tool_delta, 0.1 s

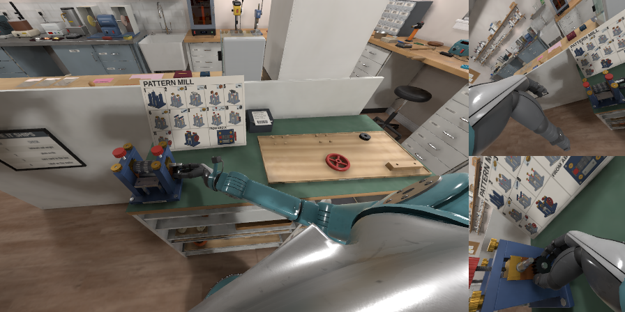R -197 452 329, -100 0 -7, -5 55 83, 37, tips 15 20 124, 24 72 125, 5 72 126. L -375 61 111, 0 100 0, 50 0 -87, 96, tips 15 12 123, 21 -106 124, 4 -106 125. Base. Head -30 48. Camera 1383, 0 74 67, 100 0 0

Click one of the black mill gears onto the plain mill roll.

R500500499500501500502t500499500i499501500m500501500 L500501500 B500500500
